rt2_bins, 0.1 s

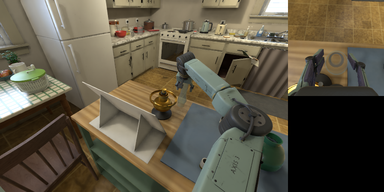R 959 138 942, 48 -3 -88, -5 -100 0, 70. Base. Head 29 35. Camera 233 42 1364, 72 39 -58, 48 -88 0

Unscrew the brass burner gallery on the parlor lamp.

0 128 128 128 128 128 128 104 128 128 128 128 128
